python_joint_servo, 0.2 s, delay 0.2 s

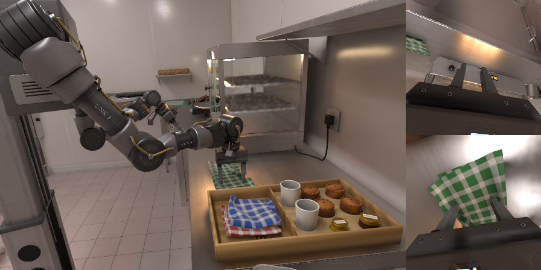R joints 28 -5 -9 70 -2 -97 -61, 579 -164 14, 1 0 -100, -96 28 -1, 73. L joints 1 -6 1 121 3 -86 -14, 506 232 122, 59 -7 -81, 12 99 0, 33. Torso joints 944. Base. Camera 207 -911 456, 32 90 -30, 93 -36 -7
right.servo_j([0.481, -0.084, -0.163, 1.224, -0.043, -1.700, -1.057])
right.gripper.move(0.073)
left.servo_j([0.014, -0.107, 0.026, 2.119, 0.057, -1.507, -0.238])
left.gripper.move(0.033)
torso.move(0.944)
base.move(0.000, 0.000, 0.000)

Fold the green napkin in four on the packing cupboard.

right.servo_j([0.478, -0.080, -0.166, 1.220, -0.035, -1.683, -1.046])
right.gripper.move(0.088)
left.servo_j([0.016, -0.105, 0.023, 2.116, 0.057, -1.507, -0.235])
